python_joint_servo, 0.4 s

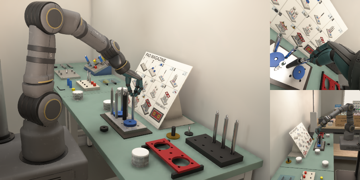R joints -31 0 -4 119 -37 35 61, 453 147 997, 0 -1 -100, 99 -13 0, 1, tips 13 33 104, 20 45 105, 5 47 106. Torso joints 525. Base. Camera -48 -817 1340, 45 85 -29, 89 -46 3
arm.servo_j([-0.544, 0.005, -0.066, 2.078, -0.654, 0.612, 1.067])
arm.gripper.move(0.001)
arm.move_thumb(0.013, 0.033, 0.104)
arm.move_index(0.020, 0.045, 0.105)
arm.move_middle(0.005, 0.047, 0.106)
torso.move(0.525)
base.move(0.000, 0.000, 0.000)

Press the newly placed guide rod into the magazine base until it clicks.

arm.servo_j([-0.545, 0.026, -0.065, 2.093, -0.684, 0.585, 1.106])
arm.gripper.move(0.000)
arm.move_thumb(0.014, 0.039, 0.102)
arm.move_index(0.019, 0.042, 0.104)
arm.move_middle(0.005, 0.041, 0.103)
